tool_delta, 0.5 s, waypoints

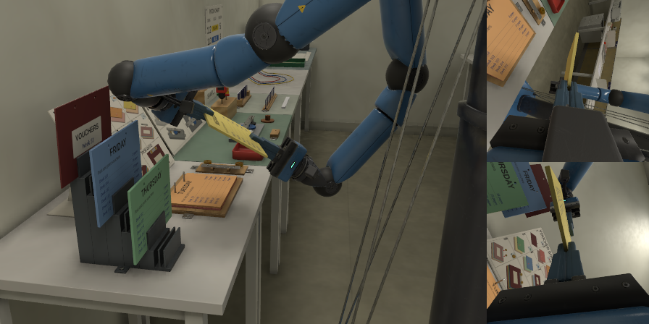R 24 348 1114, -83 -53 -15, 52 -85 10, 4. L -88 278 1102, 63 45 64, 52 -85 10, 5. Base. Camera 533, 0 34 94, 100 0 0

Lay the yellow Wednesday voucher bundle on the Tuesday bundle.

R501499499500500500496 L500500500500500500511
